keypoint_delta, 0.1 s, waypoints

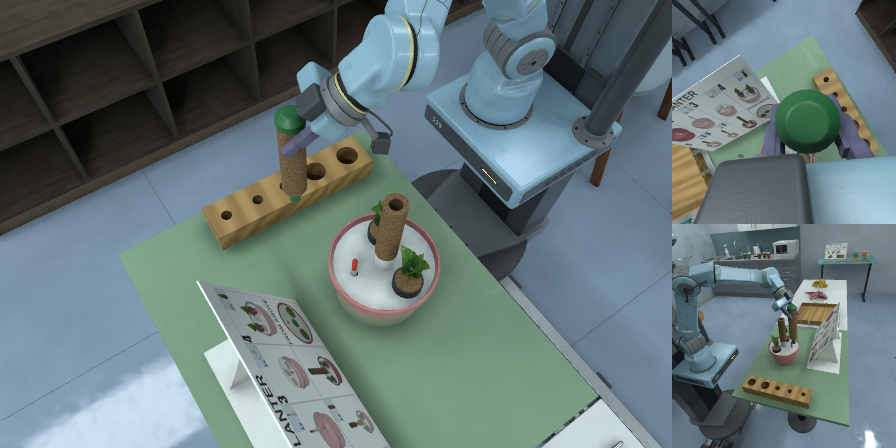R -48 607 482, -69 70 -16, -23 0 97, 39. Camera 1011, 2 86 51, 100 -2 0

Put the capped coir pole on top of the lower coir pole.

R562455485501500504502501488
